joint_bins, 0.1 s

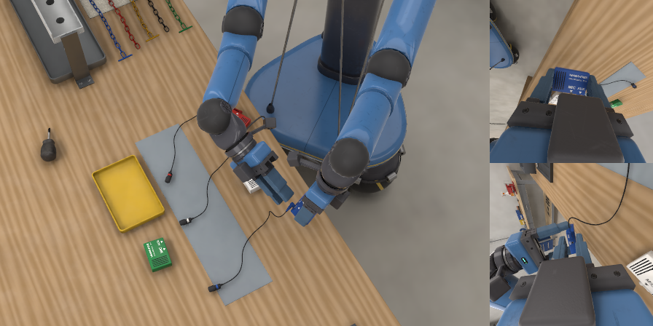R joints -14 64 46 48 -77 24, 770 119 92, 25 81 -53, 2 -55 -83, 20. L joints 2 71 44 15 -109 82, 761 182 67, 10 -24 -97, 97 -19 15, 64. Torso joints 448. Camera 1475 365 1498, -46 -22 -86, -41 91 -1

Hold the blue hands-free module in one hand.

127 129 124 128 131 126 53 128 128 128 128 128 128 148 128
